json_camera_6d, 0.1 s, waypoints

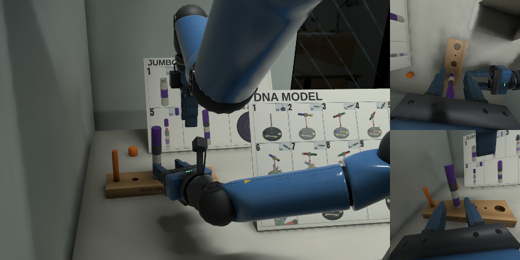R -61 88 842, -46 -20 87, 89 -15 44, 42. L -14 -28 882, -2 93 36, 19 35 -92, 42. Base. Camera 469, 2 -93 -36
{"right": {"position": [-0.061, 0.088, 0.842], "rotation": [-0.042, -0.970, -0.241, 0.886, -0.147, 0.439], "gripper": 0.042}, "left": {"position": [-0.014, -0.028, 0.882], "rotation": [0.981, -0.048, 0.189, 0.194, 0.353, -0.915], "gripper": 0.042}, "base": [0.000, 0.000, 0.000]}

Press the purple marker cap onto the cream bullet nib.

{"done": true}
